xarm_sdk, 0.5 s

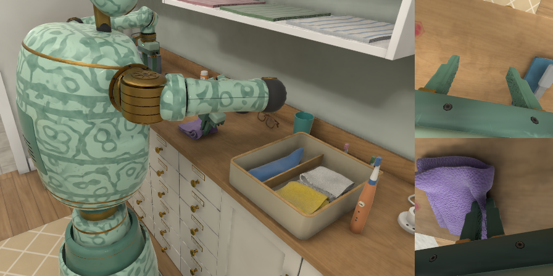R 434 16 22, -3 34 -94, 10 -93 -34, 8. L 401 387 167, 0 -1 -100, 1 100 -1, 70. Base. Camera -200 -855 600, 52 70 -49, 81 -58 3
right.set_servo_cartesian([433.6, 16.4, 21.9, -159.9, -0.6, 5.9])
right.set_gripper_position(65)
left.set_servo_cartesian([400.7, 386.8, 166.8, -179.7, -0.1, 179.6])
left.set_gripper_position(542)
base.move(0.0, 0.0, 0.0)

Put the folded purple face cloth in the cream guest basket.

right.set_servo_cartesian([432.1, 13.1, 52.1, -161.4, 0.0, 5.9])
right.set_gripper_position(33)
left.set_servo_cartesian([400.9, 386.9, 166.6, -179.7, -0.1, 179.6])
